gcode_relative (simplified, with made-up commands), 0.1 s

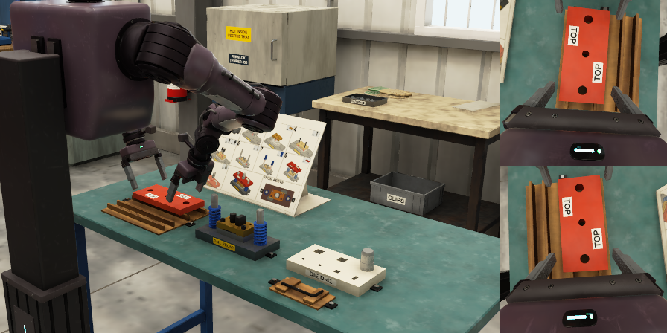R 452 135 73, 1 47 -88, 100 -2 0, 110. L 457 297 74, -1 -47 -88, -100 2 0, 110. Base. Camera -762 -1142 724, 73 61 -31, 64 -76 0

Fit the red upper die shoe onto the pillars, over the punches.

T1 G91 G1 X0.1 Y-1.1 Z-2.9
T2 G91 G1 X-0.1 Y-0.2 Z-3.0
